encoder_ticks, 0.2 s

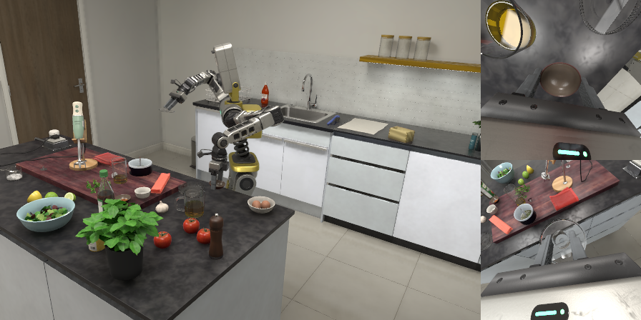R joints 143 60 -117 133 -93 47 46, 422 -122 299, 65 44 -62, 56 -83 0, 31. L joints 59 130 -77 109 -71 70 -46, 165 571 112, 6 -4 -100, -41 -91 1, 70. Torso joints 474. Base. Camera 258 2146 831, -12 -93 -36, -99 11 3
3673,2731,713,3563,988,2585,2577,31,2716,3533,1173,3291,1242,2849,1522,70,474,0,0,2048

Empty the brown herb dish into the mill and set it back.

3673,2731,714,3562,989,2586,2576,21,2713,3509,1131,3171,1242,2852,1475,60,473,0,0,2048
